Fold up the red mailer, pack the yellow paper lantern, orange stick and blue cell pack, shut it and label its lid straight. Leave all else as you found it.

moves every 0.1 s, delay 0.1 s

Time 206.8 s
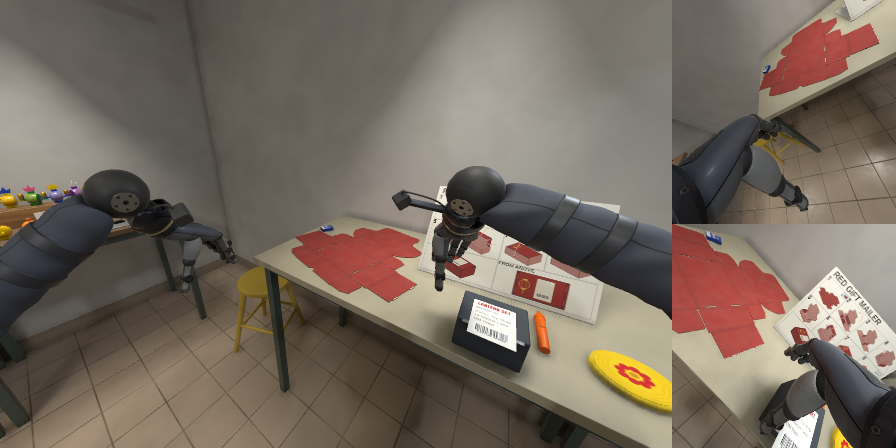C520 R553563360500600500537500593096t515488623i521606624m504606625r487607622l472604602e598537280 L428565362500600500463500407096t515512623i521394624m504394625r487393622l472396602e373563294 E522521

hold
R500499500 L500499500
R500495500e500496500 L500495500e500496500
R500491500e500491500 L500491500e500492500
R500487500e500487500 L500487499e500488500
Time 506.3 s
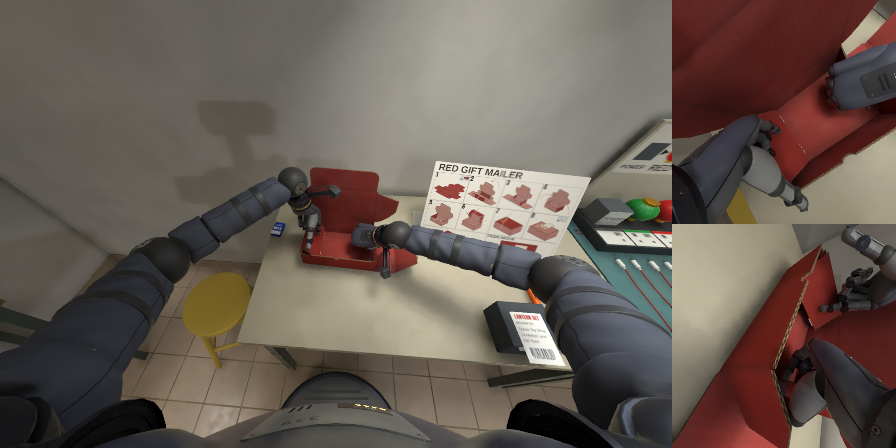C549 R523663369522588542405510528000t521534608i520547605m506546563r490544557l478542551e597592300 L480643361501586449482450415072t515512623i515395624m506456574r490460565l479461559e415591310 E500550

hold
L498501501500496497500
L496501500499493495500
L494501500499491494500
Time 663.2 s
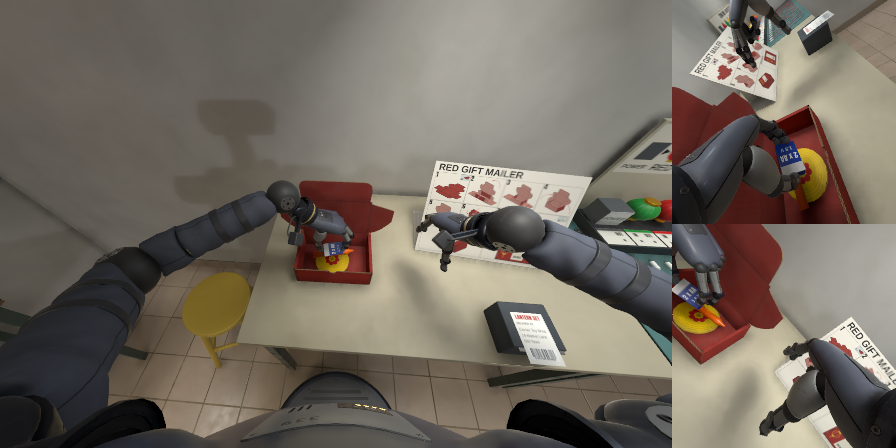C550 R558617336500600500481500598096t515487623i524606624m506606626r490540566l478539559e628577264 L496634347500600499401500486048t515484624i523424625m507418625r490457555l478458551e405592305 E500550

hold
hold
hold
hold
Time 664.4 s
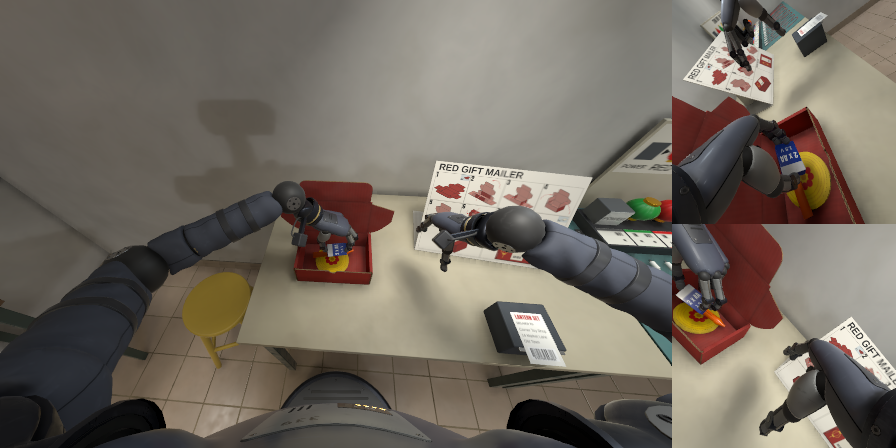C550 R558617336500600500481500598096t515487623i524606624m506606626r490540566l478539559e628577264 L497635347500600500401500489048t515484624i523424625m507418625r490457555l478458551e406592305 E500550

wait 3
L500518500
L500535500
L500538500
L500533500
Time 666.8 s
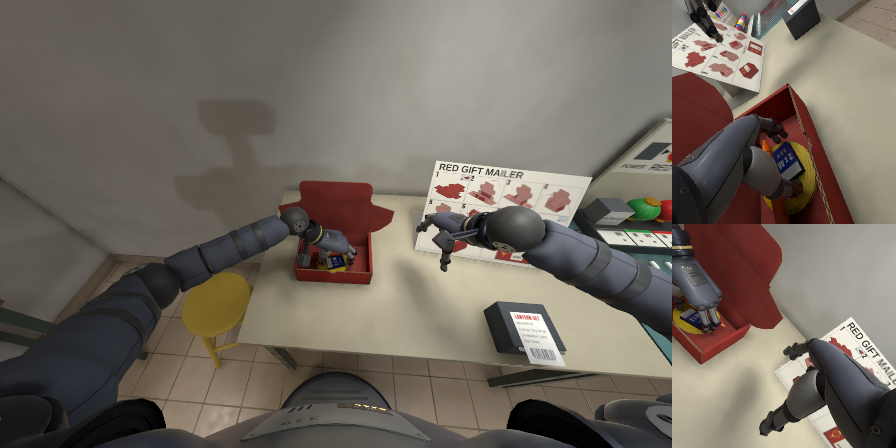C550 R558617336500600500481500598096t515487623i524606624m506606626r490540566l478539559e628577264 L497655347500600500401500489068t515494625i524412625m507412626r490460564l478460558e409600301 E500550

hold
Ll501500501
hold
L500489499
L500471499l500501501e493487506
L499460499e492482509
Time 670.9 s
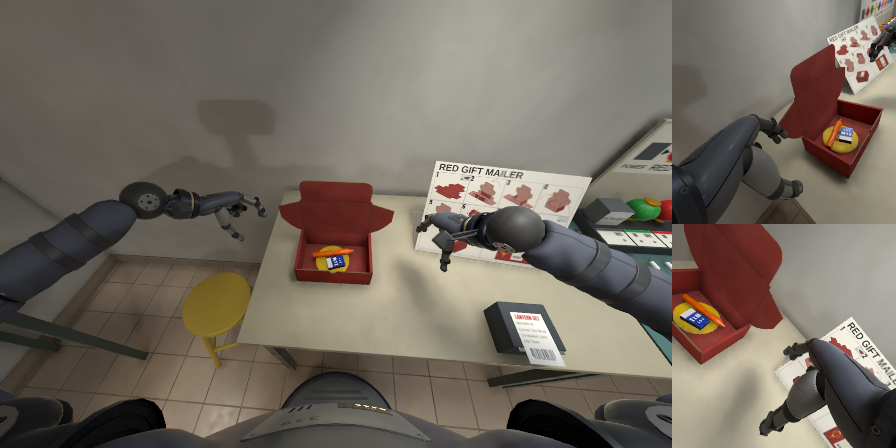C550 R558617336500600500481500598096t515487623i524606624m506606626r490540566l478539559e628577264 L440614352540592494448517416068t515494625i524412625m507412626r490460566l478461560e366575268 E500550

R500514500e501513501 L500514500e500514500
R500516500e500516500 L500516500e500516500
R500510500e500511500 L500511500e500511500
hold
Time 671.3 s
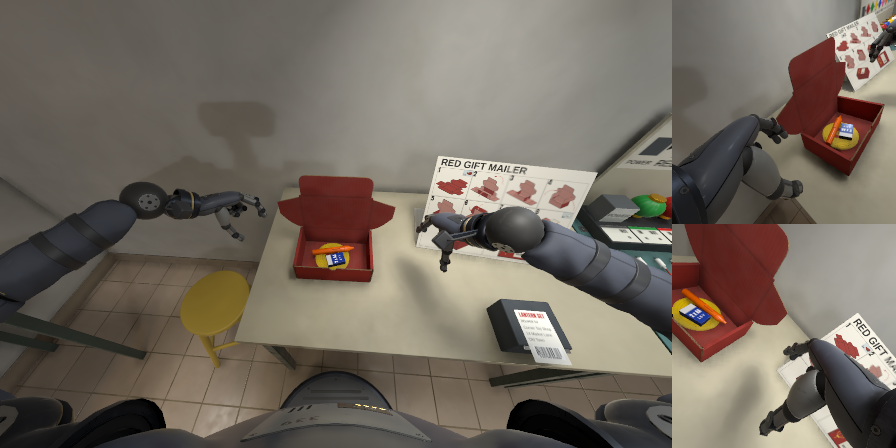C550 R558617336500600500481500598096t515487623i524606624m506606626r490540566l478539559e629577264 L440615352540592494449517416068t515494625i524412625m507412626r490460566l478461560e366575268 E500550

hold
R500500500
hold
hold
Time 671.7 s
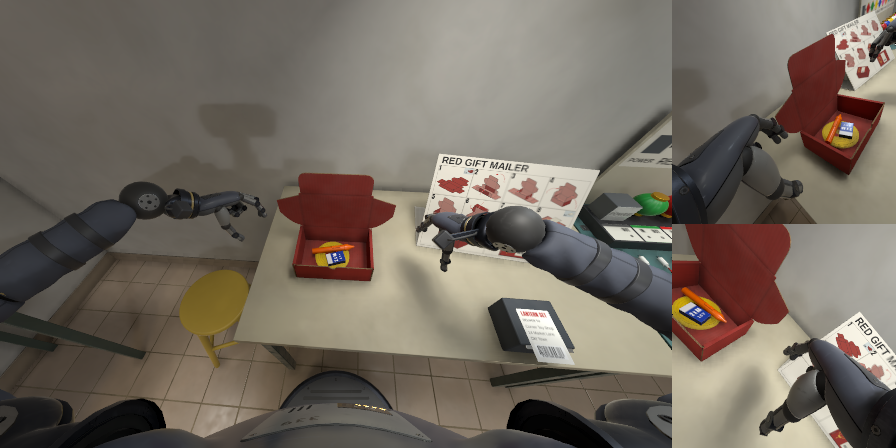C550 R558617336500600500481500598096t515487623i524606624m506606626r490540566l478539559e629576265 L441614352540592494449517416068t515494625i524412625m507412626r490460566l478461560e366575268 E500550

hold
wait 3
Lt500502500i498498501m499506498
Lt500507500i496492501m498522490
Lt500513500i494487500m499537472
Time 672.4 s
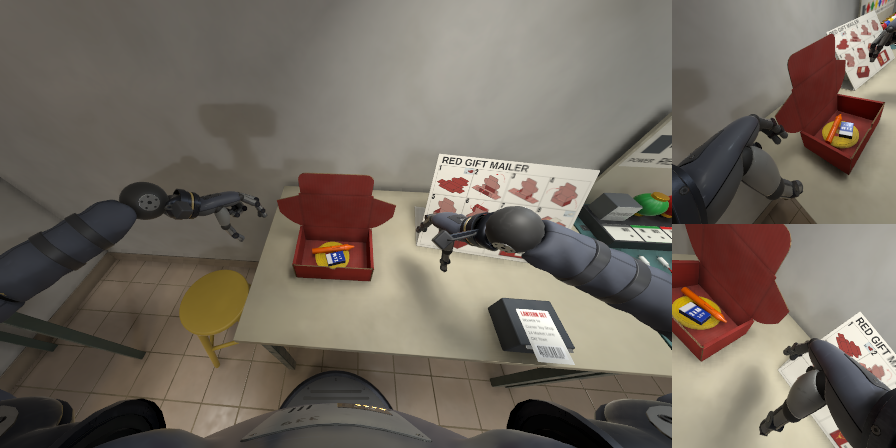C550 R558617336500600500481500598096t515487623i524606624m506606626r490540566l478539559e629577264 L441614352540592494449517416067t515495625i523410626m506416624r490460566l478461560e366575268 E500550

Lt500515499i493486498m500536460
Lt500511498m503521461
Lm502506479
Lm500502493
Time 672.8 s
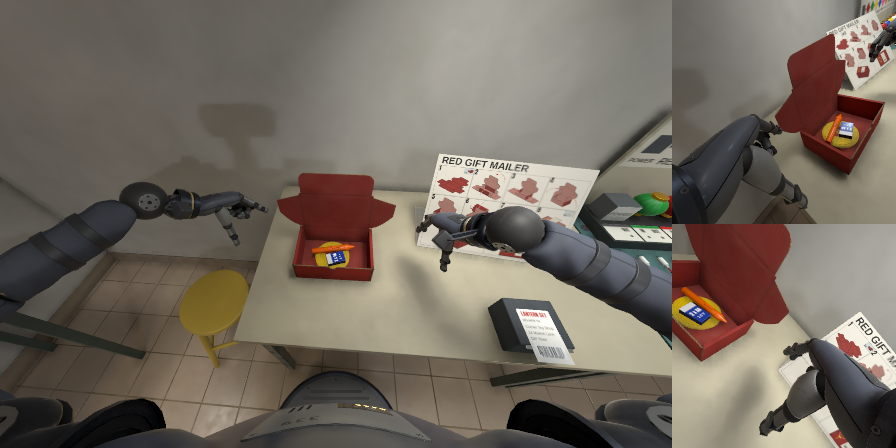C550 R558617336500600500481500598096t515487623i524606624m506606626r490540566l478539559e629577265 L441614352540592494449517416070t515511623i516396624m506455580r490460566l478461560e366575268 E500550

Lm500501496
hold
hold
Ri498500500m499490500
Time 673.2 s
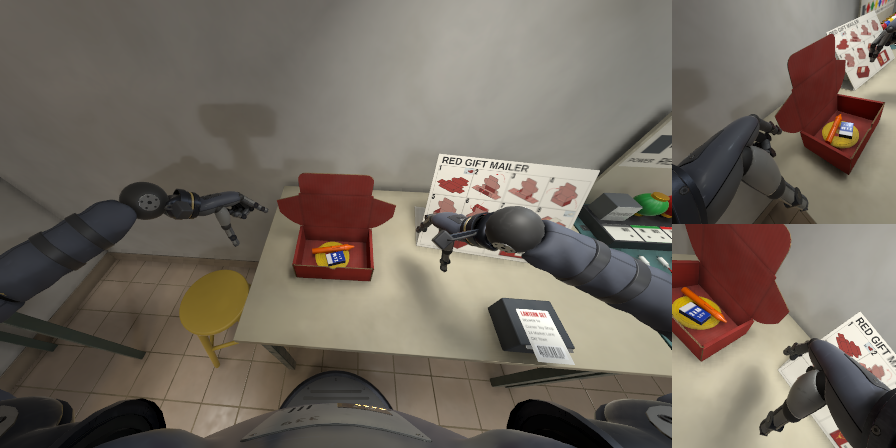C550 R558617336500600500481500598096t515487623i524606624m506606626r490540566l478539559e629577265 L441614352540592494449517416071t515512623i515396624m506456574r490460566l478461560e366575268 E500550

Ri495500500m498468493
Ri493500500m499443467
Ri494499500m501450452
Ri496500500m501473459
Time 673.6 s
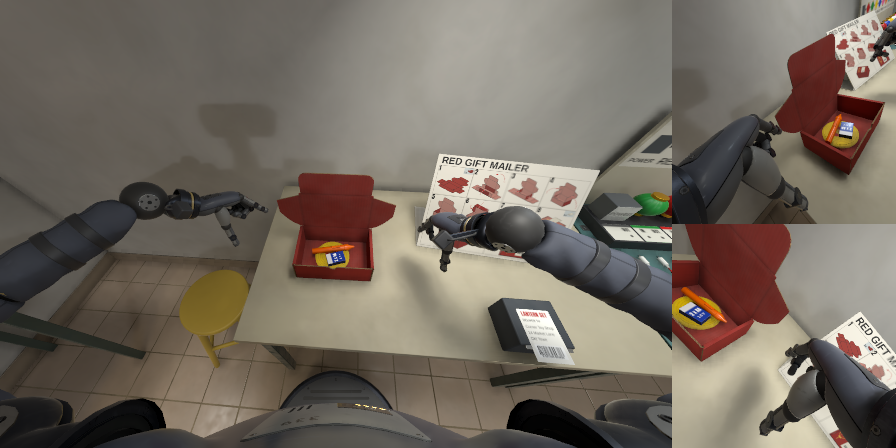C550 R558617336500600500481500598079t515487623i518605624m505558607r490540566l478539559e629577265 L441614352540592494449517416071t515512623i515396624m506457574r490460566l478461560e366575268 E500550

hold
Rm501499494
Rm500500498
hold
Rm500500499
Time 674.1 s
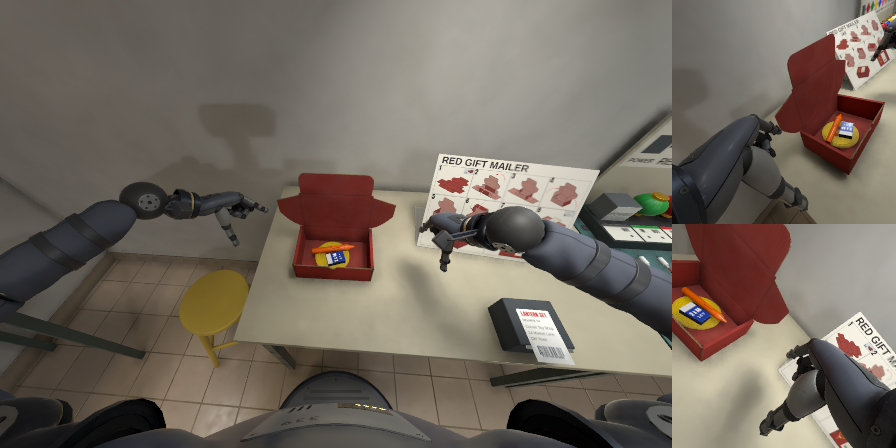C550 R558617336500600500481500598072t515487623i515604624m506544576r490540566l478539559e629577265 L441614352540592494449517416071t515512623i515396624m506457574r490460566l478461560e366575268 E500550

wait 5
R499499510501503505500t500507501i500493501 L501500509498494498500t500488502i499507501
R497499520501507510500t500512501i500488501 L502501517497488495500t500484500i499512501
R497500524501508512500t500513501i500488500 L503501521496486494500t500485498i500512500
R497500524501508512500t500511498 L503502521496486494500t500489493
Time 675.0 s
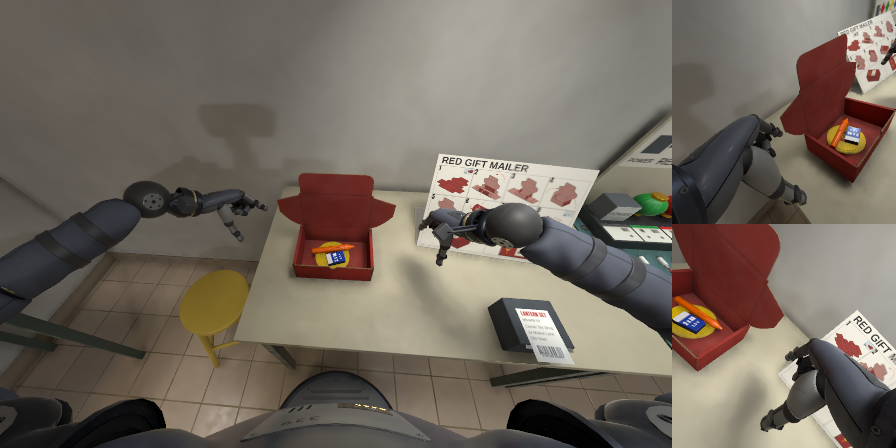C550 R557617340493600501486498599061t515494624i515597626m506544574r490540566l478539559e628578266 L441614356543590496457517411057t515502625i515404626m506457574r490460566l478461560e367576269 E500550

R497499523501509512500t500511492i500492489 L503501520497486494500t500491490i500508489
R497499523502509512500t500512486i500493490 L503501519497486495500t500497495
R497499523502509512500t500503494i500496492 L502500520496486495500t500496492i500503492
R497499523502508512500t500503494i500497493 L503501520496486494500t500497494i500503493
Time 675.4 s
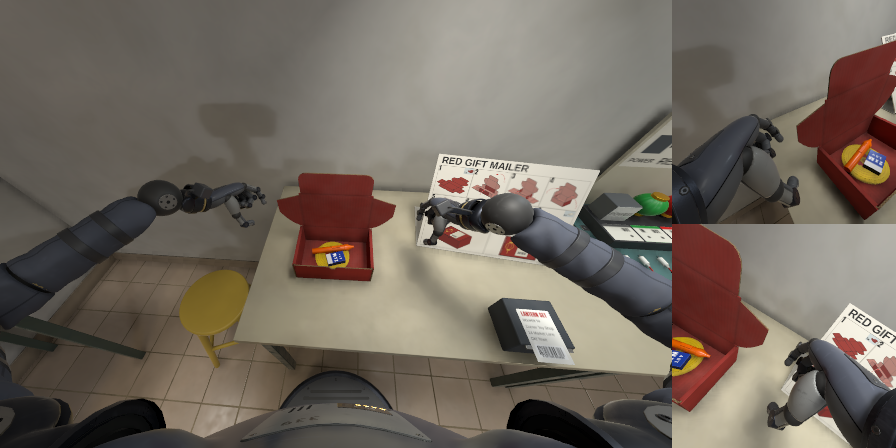C550 R555617351475597505499495600039t515510617i515583618m506544574r490540566l478539559e625582268 L443615365552586501478514403038t515489615i515417618m506457574r490460566l478461560e369579273 E500550

R497500523502508512500t500502498i500497498 L503501520497486494500t500496498i500502501l500500499
R497500523501509512500t500507497i500494499m500500498r500500498l501500498 L503501520497485495500t500499498i500502496l501500500
R497500522501509512500t500502499i500499500m500500499r500500499l501500500 L504501522496484494500t500497499i500502500l500500499
R496499523502509512500t500504499i500497499m500500498r500500499l501500499 L506502524496484493500t500494497i501506498m500500497r500500497l500499498
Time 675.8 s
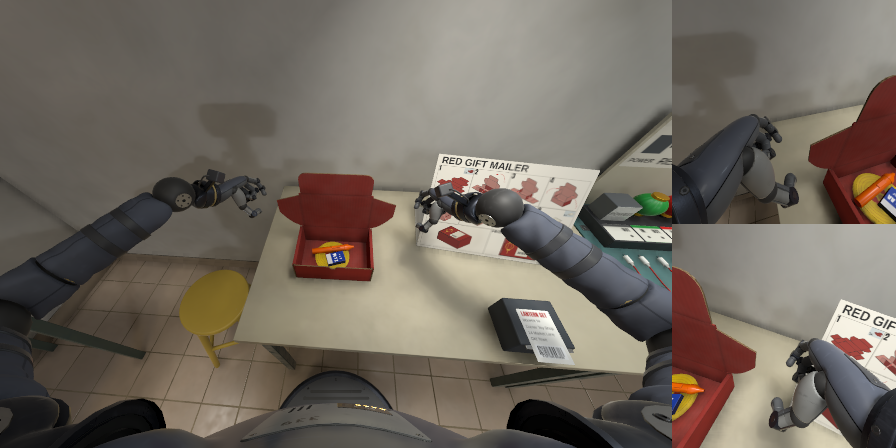C550 R553616361458590511514494599033t515514612i515580613m506544574r490540566l478539559e622587270 L444615374558581508501509400033t515486612i515419614m506457574r490460566l479461559e373583278 E500550

R495500525502509512500t500506499i501494498m500500497r500500497l500501498 L510503521497488495500t500501500i500499500m500500501r499500500l500499500
R494501526502509512500i501493498l501500497 L513504515498493498500t500500501i500501499m500500499
R491502523501507510500t500495500i500505500m500500502r500500502l500500502 L509502508499497499500t501497501i501504499m500500498r500500498l501500499
R488503518501504506500t500493499i499507499r500500502l500500502 Lt500493500i501508498l501500497
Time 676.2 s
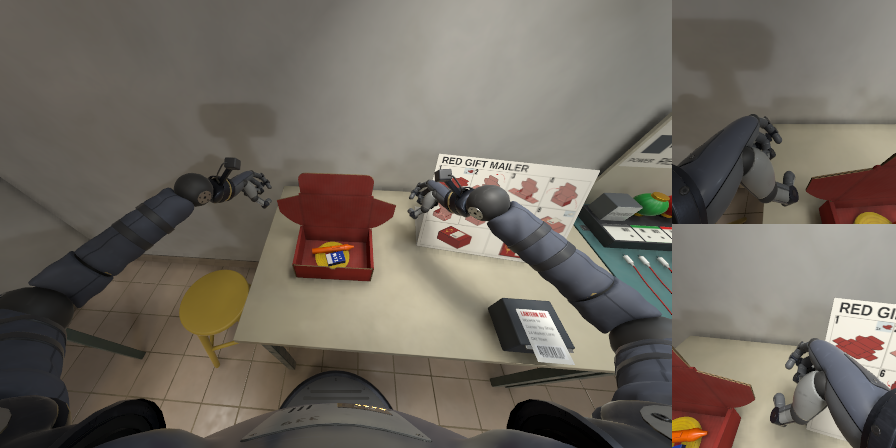C550 R550616373444581520528496596023t515520611i516573611m506544571r490540563l479540557e616594274 L449616383562577515519503402031t515485610i515421612m506457574r490460565l479460559e380589284 E500550

R491501510501502503500r500500502l500500502 Lt500503499i500497499m500500502r500500501l500501501
R496500502r500500501l500500501 Li499494499r500500502l500500502
Ll500500502
Lr500500501l500500501
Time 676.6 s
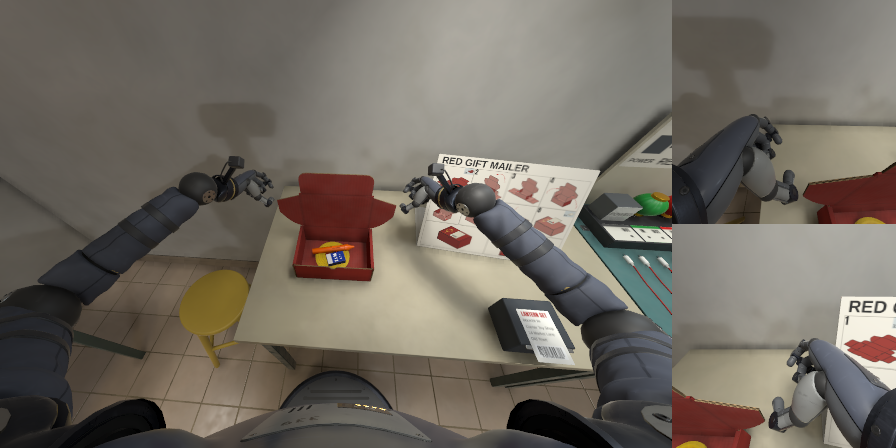C550 R547617378440577523532497595033t515514610i515580611m506544574r490540565l479539559e612597277 L449616384562577515520503402030t515484610i516422611m506457574r490460565l479461559e381589285 E500550

hold
hold
R494498500 L506499499
R490496500499500500500e497499507 L511497498499500500500
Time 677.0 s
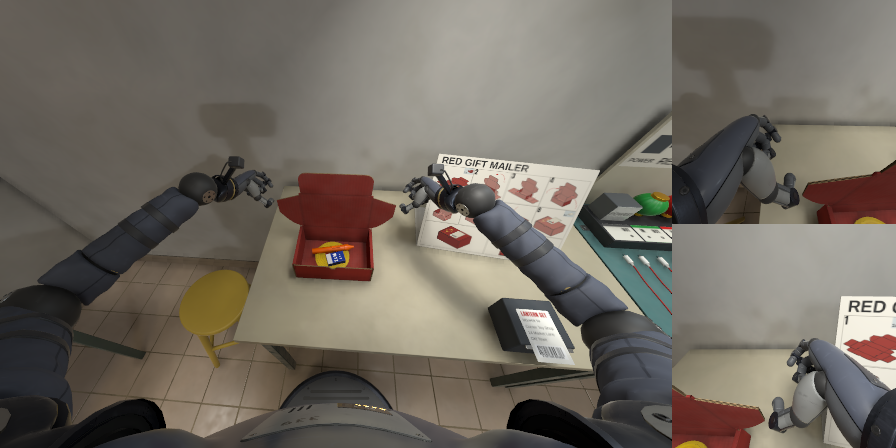C550 R547617378440577523532497595034t515514610i515580611m506544574r490540566l479539559e612598277 L449616384562577515520503402033t515486609i515420611m506456574r490460566l478461560e381589285 E500550

R490497499 L511497498
R494499498 L507499498
R496501497 L504501497
R496502497 L504502496
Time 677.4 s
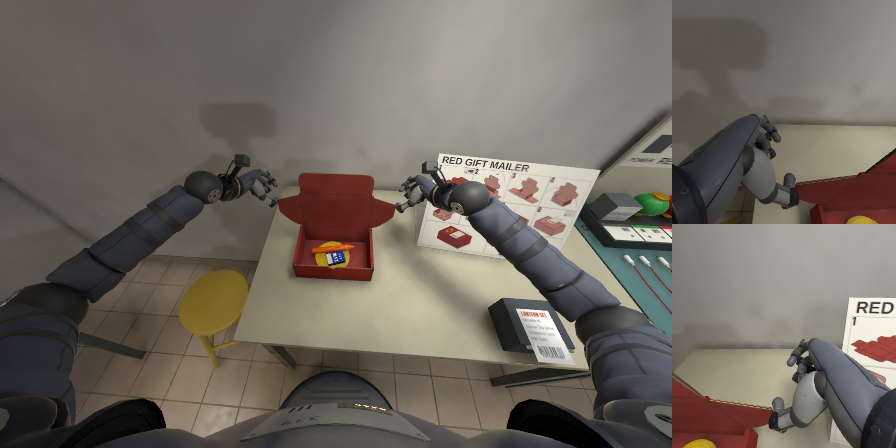C550 R543615377440577522532498595033t515514609i515580611m506544574r490540566l479539559e610598279 L453615383562577514520502402033t515486609i515420611m506456574r490460566l478461560e382590286 E500550

R496503496 L504503495
R496503494t502499500 L503504493
R496503492 L503504491t503502501
R495503490t504498501 L504502490t504502501
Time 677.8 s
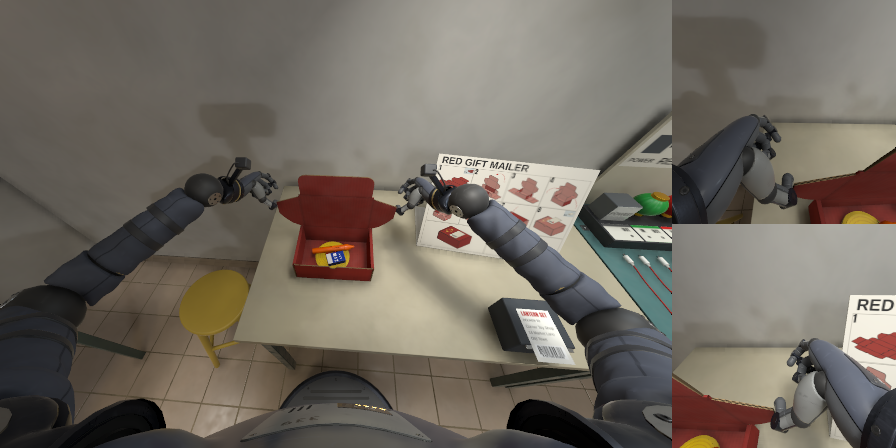C550 R542616376440577522532498595033t513514609i515580611m506544574r490540566l479539559e611598278 L454616381562577514519502402032t513485609i515420611m506456574r490460566l478461560e381590285 E500550

R494503488 L505502488e496499495
R493502487 L506502487t506503501
R490502487500500500500t505497501 L508502487500501500500
R488502488500498500500 L511501486500502500500t507502501
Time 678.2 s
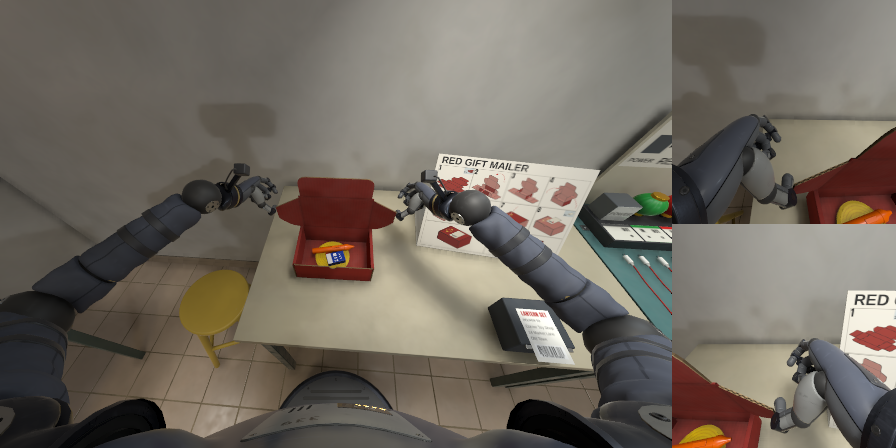C550 R541616371440577522531498595033t513514609i515580611m506544574r490540566l479539559e612598276 L454617376562577514519502402033t512486609i515420611m506456574r490460566l478461560e379589282 E500550

R485502489500494500500t505498501 L514501487500506499500
R484502491501490501500 L515501489500510499500
R489501495501493501500 L510500494500507500500
R497501499500498500500t502500500 L504500498500502500500
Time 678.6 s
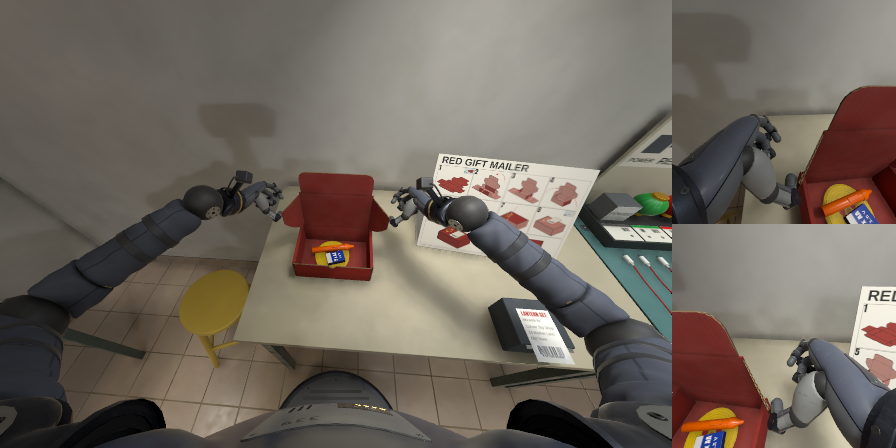C550 R535617366438577516522497597035t517512610i515580611m506544574r490540566l479539559e612599275 L459617370564577508510502400035t517488610i515420611m506456574r490460566l478461560e378589281 E500550

R499500500t501501500
Lt501500500
R498499499500499500500 L501500500500501500500
R488497496500493501500t500501500 L506499499500504499500t500499500
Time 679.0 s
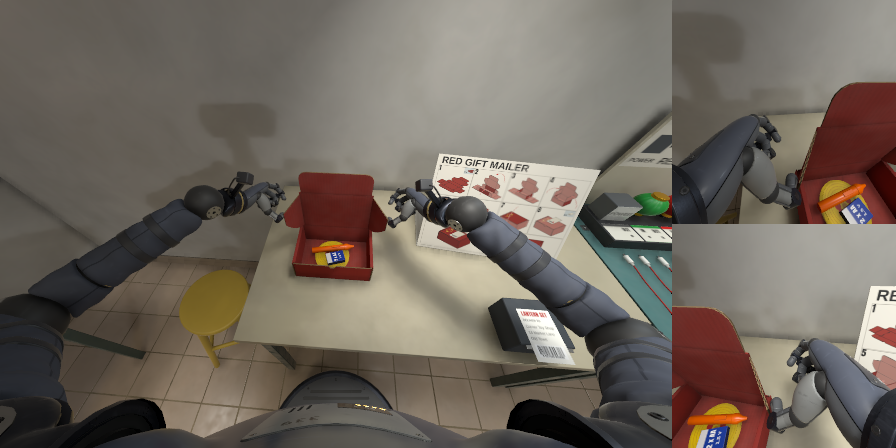C550 R534617365438577515520497598035t517513610i515580611m506544574r490540566l479539559e612599275 L460617370564577507508503400035t518488610i515420611m506456574r490460566l478461560e378589281 E500550

R478494494500487502500 L511497497500508499500
R476496493500484501500 L513496497500509499500
R478499493502483499500t501500500 L513496497500510499500t501500500
R480500494503482498500t500500499 L516498494500513500500t500501500
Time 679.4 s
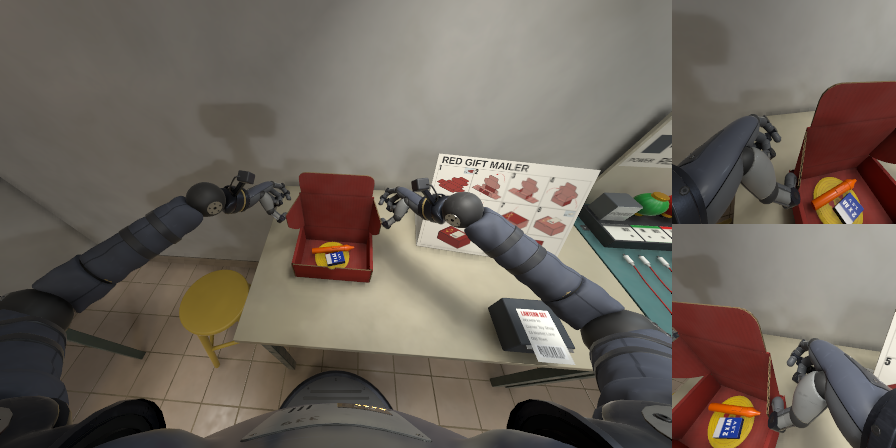C550 R527616363435576504503497600034t516513610i515580611m506544574r490540566l479539559e612597278 L464616369565576500497503400033t516487610i515420611m506456574r490460566l478461560e379589283 E500550

R482501494504483497500 L519500491502516501500
R486505489506487497500t500499500 L519501491504518501500
R491509483508492498500 L517501491505517502500
R496512481511496498500 L512504486506513502500t501500500
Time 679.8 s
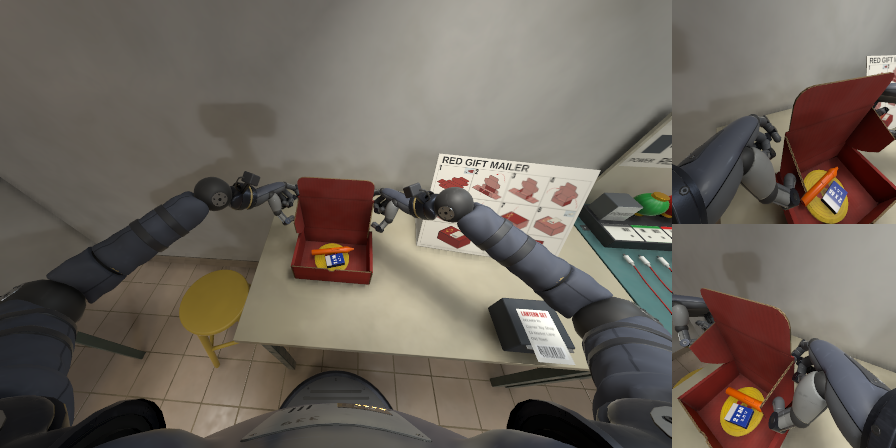C550 R519617359438579493478491597033t515514609i515580611m506544574r490540566l479539559e610596281 L472616365563577487474505404034t515487609i515420611m506456574r490460566l478461560e382588287 E500550

R498515481513499499500t501500501m500500501 L506508482508508501500t501499500
R497517482514500499500 L503513480511504500500
R497519483514500499500 L502516480513501500500
R497521485513500499500 L502519482513500499500
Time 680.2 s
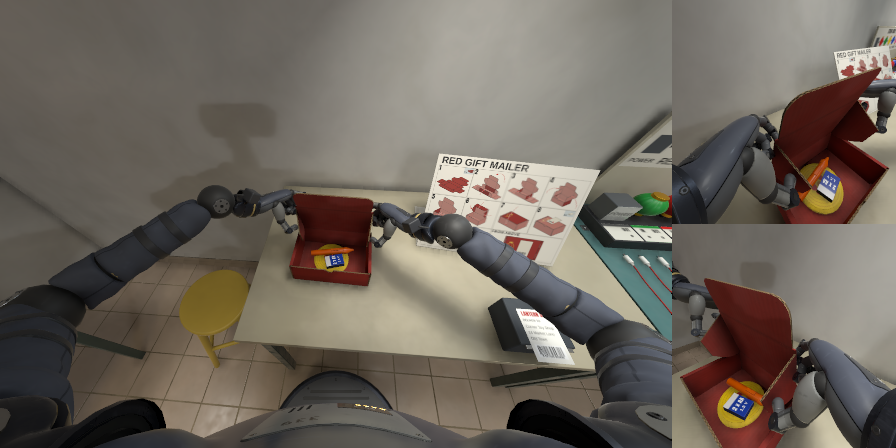C550 R518622352440580507475473593034t516513610i515580611m506544573r490540566l479539559e613600273 L474619359560580489461517410034t515487609i515420611m506457572r490460566l478461560e381590284 E500550

R497522488513500499500m500500502 L502520484513500499500m500499503
R497522491513500499500 L502521486514500499500m500499504
R498521493512500499500 L502522488514500499500
R498514496507500500500 L502522490513500499500m500499505
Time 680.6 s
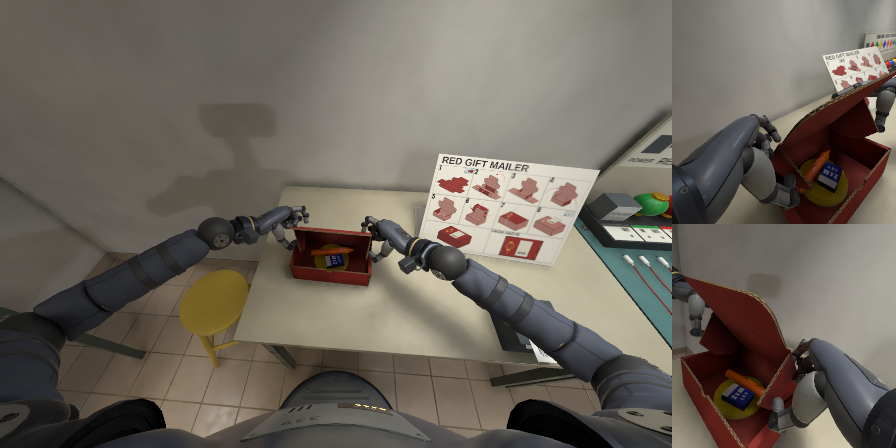C549 R518630347442578523474455586034t516513610i515581610m506543574r490540566l479539559e611607261 L474626353561579506461536415034t515487610i515420611m506457572r490460566l478461560e377594275 E500550

R498507499502500500500t501500499 L502521492511500499500t501499499
L503515495507500500500
hold
R499500501t502501500 Lt502500500
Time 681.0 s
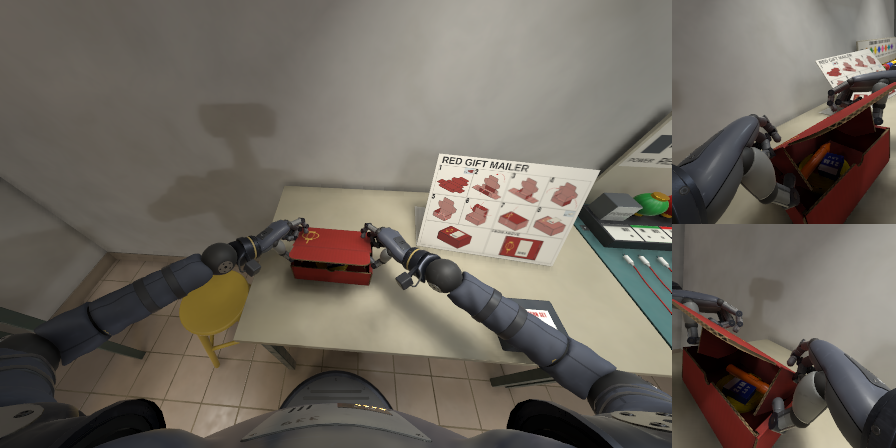C550 R518634346442577528473450582034t515513609i515580610m506543574r490540566l479539559e610610257 L474633350561577519462550422033t516486609i515420611m506457574r490460566l478461560e377597268 E500550

Rm499501502 Lm499499504
Rt503501500
hold
R500499501 L501502500m500500504
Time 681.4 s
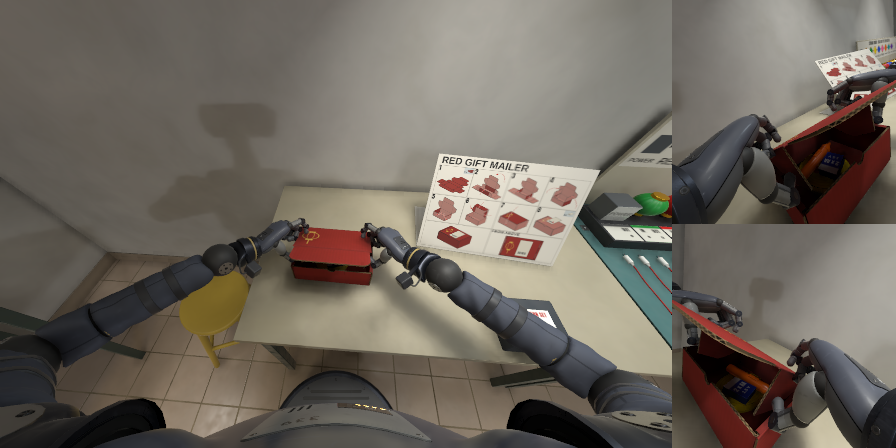C550 R518634346442577528473450582034t516513609i515580610m506543574r490540566l479539559e610609258 L474633350561577519461550423033t516486609i515420611m506456574r490460566l478461560e377598268 E500550

R507494502498501499500 L494497503
R515488504496501497500 L486489506499499500500
R518483506493502493500m501500499 L479478509496496501500t501501501m501500499
R517480505489503490500t499500500e514474521 L476468510494494501500m500500497
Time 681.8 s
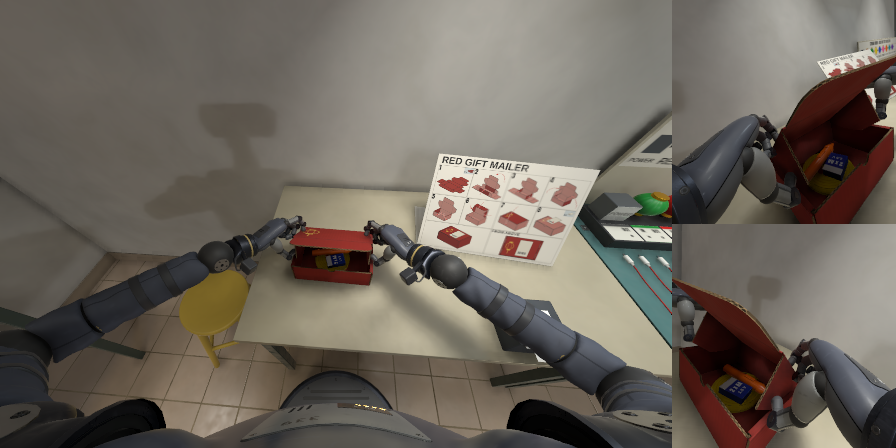C550 R521631347444579526473453584034t518514609i515580610m505544576r490540566l479539559e613606259 L471631351561577519462550422033t517486609i515419611m506456578r490460566l478461560e375593269 E500550

R516480504488503489500t498499500e513473523 L480461507497494500500t498500501m500500497
R516481504489500489500t497499500e510474523 L488456504501494500500t498500500m500500498
R516483504490496489500e508474522 L495453501504494500500t498500500
R516484505491493488500 L499451499507494500500
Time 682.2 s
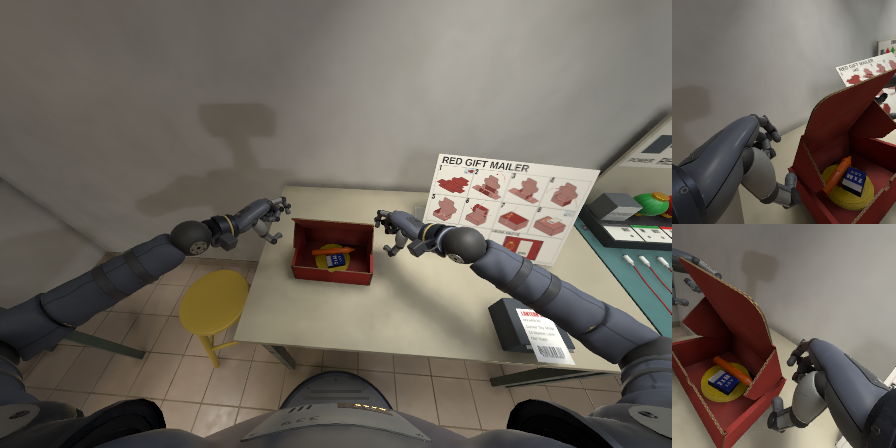C550 R528624348456588515470469591034t517513609i515580610m506544575r490540566l479539559e618595268 L463617354559578520468546417034t517487610i515420611m506456575r490460566l478461560e371588267 E500550

R516485505492490488500 L500451498509495500500
R515486505493487489500 L502452498509495500500e501500502
R514487506494486489500 L509458497509494500500e507509507
R512490507494485490500 L518465495509494500500e517521513
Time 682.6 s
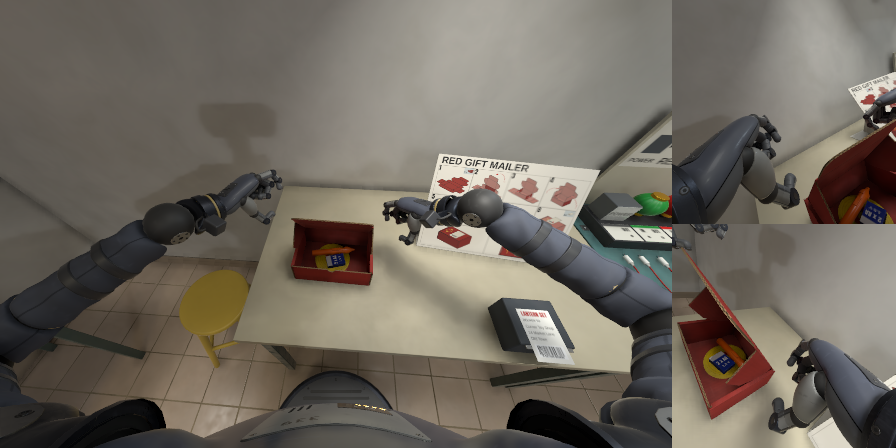C550 R536617350474596497453490588034t515513609i515580610m506544575r490540566l479539559e620585277 L462593354556575535476556421034t516487610i515420611m506456575r490460566l478461560e371588266 E500550

R509495509495485492500 L530476494509494500500
R505501512497485495500 L539486493510494500500
R501508514498485497500 L546492491511494500500
R497513516499484499500 L549495490511493500500
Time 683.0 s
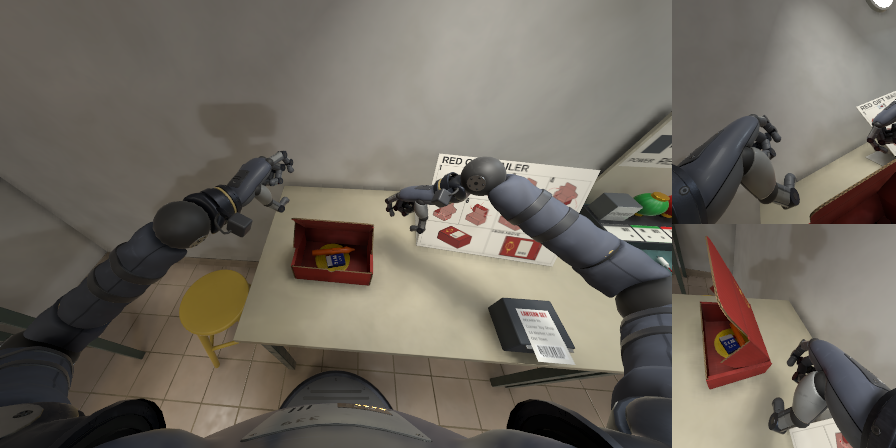C550 R541615353488598486433503575034t515513609i515580610m506544575r490540566l479539559e617582285 L474581352553568551483567428034t516487610i515420611m506456575r490460566l478461560e383602273 E500550

R494517518500483501500 L550495490510493500500
R493519520501483502500 L551495490510493500500e567533506
R492521521501482502500 L550496490511493500500e565526500
R491523521500482502500 L546496491511494500500e559520495
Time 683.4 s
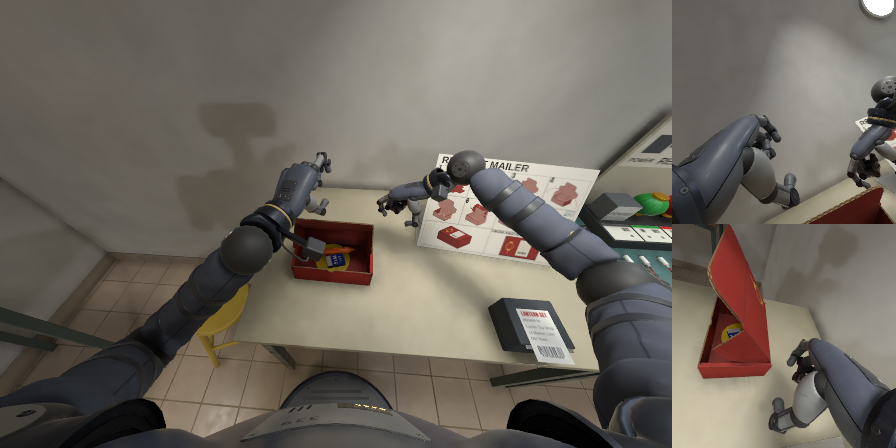C550 R539622361491598482417503555034t515513609i515580610m506544575r490540566l479539559e608585294 L496579348547559566490577437034t516487610i515420611m506456575r490460566l478461560e412620278 E500550

R486525517500486502500 L528497494507496500500e536511495
R481527512501490501500 L509499498e512503498
R474532506
R470533502
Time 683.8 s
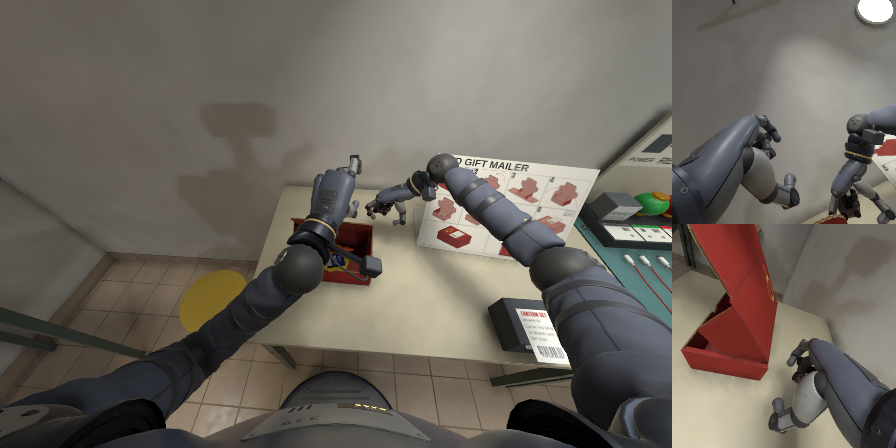C550 R533633369492598480407500535034t515513609i515580610m506544575r490540566l479539559e595589302 L509577346542552574494583445034t516487610i515420611m506456575r490460566l478461560e428626277 E500550

R481521500
R495507500501500500500
hold
hold
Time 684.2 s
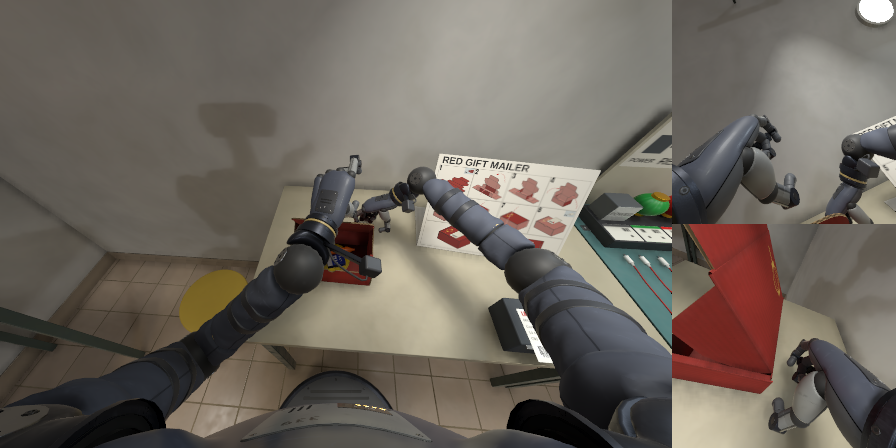C550 R525642369493598480406500535034t515513609i515580610m506544575r490540566l479539559e589593304 L509577346542552574494583445034t516487610i515420611m506456575r490460566l478461560e429626277 E500550

hold
hold
R498501495 L499514493506500499500
R497502489 L499527487511500498500
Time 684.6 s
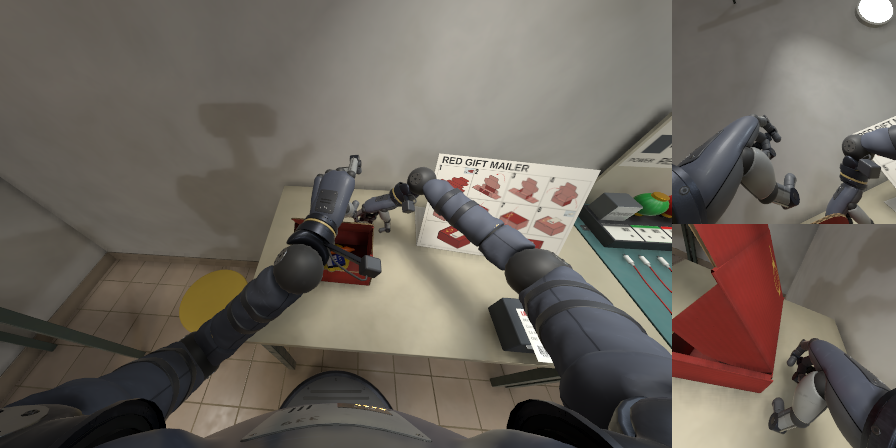C550 R525642369493598481406500535034t515513609i515580610m506544575r490540566l479539559e589593304 L509577346542552574494583445034t516487610i515420611m506456575r490460566l478461560e429626277 E500550

R496503486 L500524489509500499500
R496502488 L501514495505500500500
R499502494 L500510498504500500500e496502486
R500501499 L499510495505500499500e496503481
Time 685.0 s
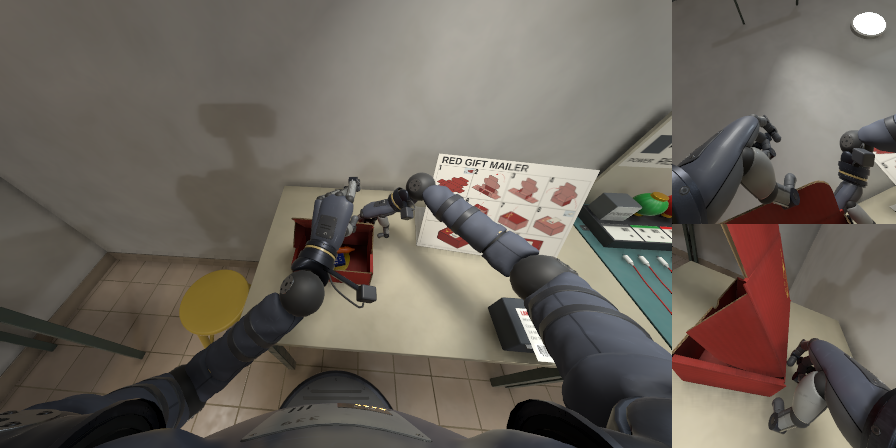C549 R523643365493598481406500535034t515513609i515580610m506544575r490540566l479539559e591595301 L509586343543542580495590456034t516487610i515420611m506456575r490460566l478461560e425630262 E500550

L498512491506500499500e499505475
L499512490507500499500t499503500e501505472
L499513491507500499500
L499514492508500499500t499505501
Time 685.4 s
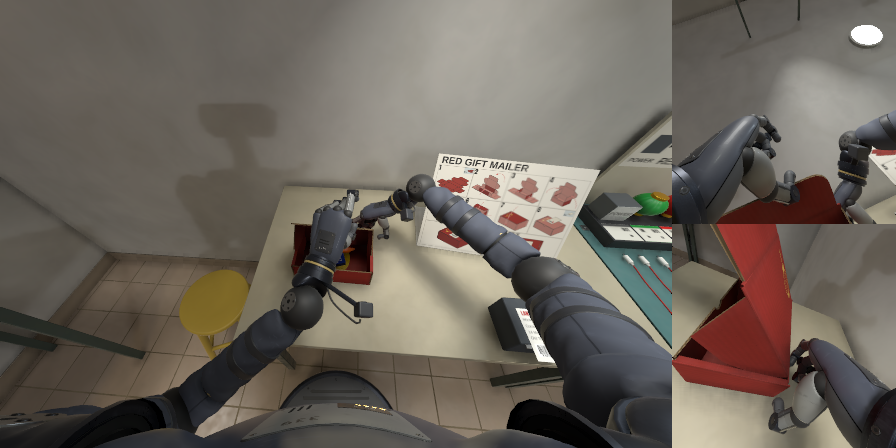C549 R523644364493598481406500535035t515513609i515580611m506544575r490540566l479539559e592595301 L508589339544533584497593464031t516483609i515420611m506456575r490460566l478461560e424632253 E500550

L499517492509499500500t498506501
L500520493509499500500t498508502
L500522498
L500525503t497511502
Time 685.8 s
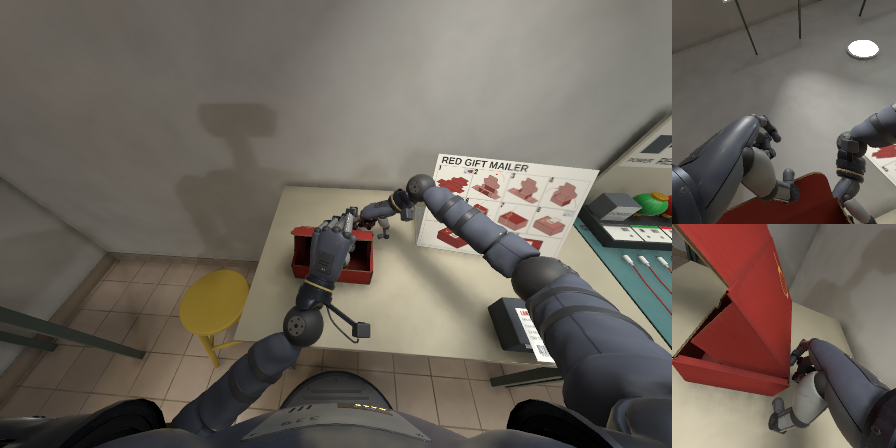C549 R524644365493598481406500535035t515513609i515582611m506544575r490540566l479539559e592595301 L508594333543523587497597476028t517481608i515420611m506456575r490460566l478461560e424632241 E500550

L501527508500500500500t497512502
Ri501497499 L501526510t497512502
L500524509502500499500
L500522509503500499500t498505501
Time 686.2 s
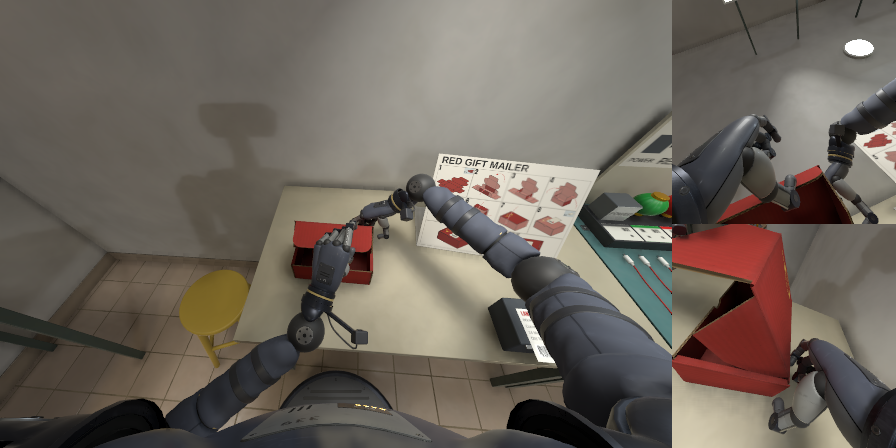C550 R523644364493598481406500535035t515513609i515581610m506544575r490540566l479539559e591595301 L508604334544523587497597476037t515490609i515420611m506456575r490460566l478461560e419631243 E500550

L500513507
hold
R500500499 Lt500501500
Lt500499500
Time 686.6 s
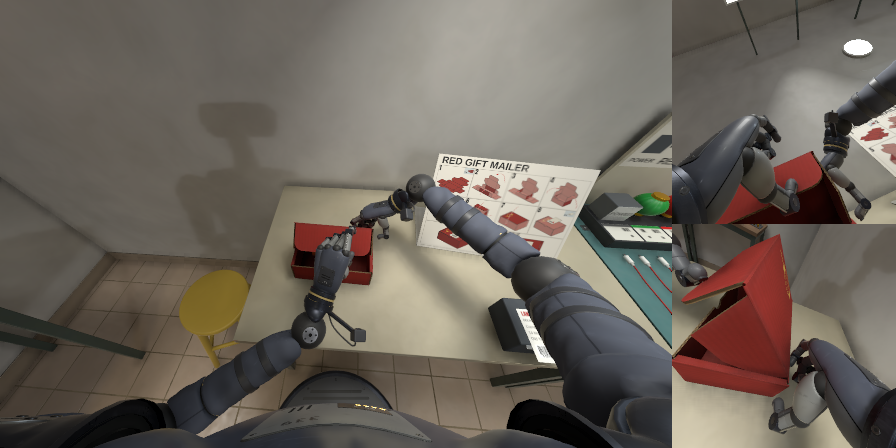C550 R523644364493598481406500535034t515513609i515580610m506544575r490540566l479539559e592595301 L508610336544520587498598478041t515494610i515420611m506456575r490460566l478461560e417630247 E500550

Lt500498500
L500500502499500500500t499498503i500497504
L499501507493498501500t499498504
L498502512487497502500t499500505i500496506
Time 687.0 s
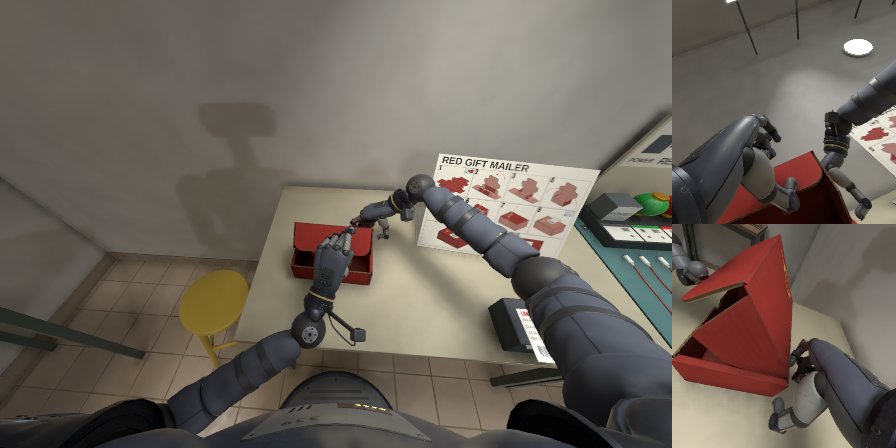C550 R523644364493598481406500535034t515513609i515580610m506544575r490540566l479539559e592595301 L508610336544521587498597477039t515491611i515419611m506456575r490460566l478461560e418631247 E500550

Ri500499501 L498500511484497503500t498503506i500497505e527506478
L498497508484497503500e520504490
L499496507484497503500t497505505i500497505e508502508
Ri500499500 L499498507483498503500
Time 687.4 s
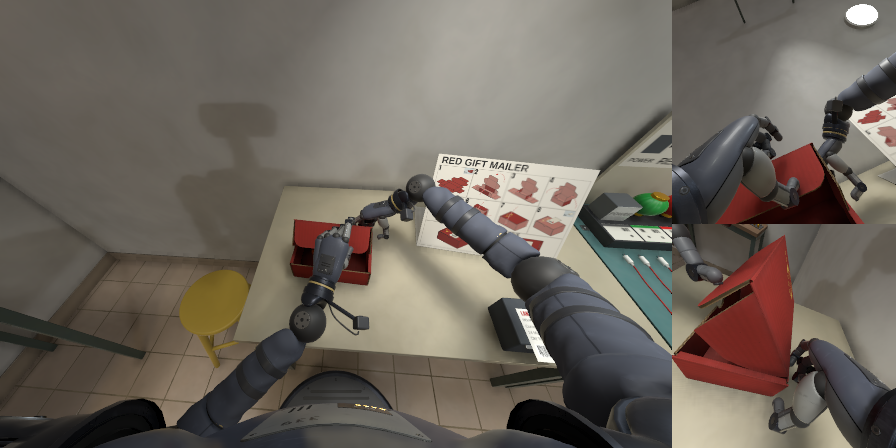C550 R523644364493598481406500535034t515513609i515580611m506544575r490540566l479539559e591595301 L507611340539542582496590456042t515492617i515414618m506456575r490460566l478461560e427633240 E500550

L500500508483498504500t498507504i500498506
L501502509483498505500t497506502i500499503
L502502509482498505500t500509501i500495502
L503503509483498504500t499504500i500498501e508496534
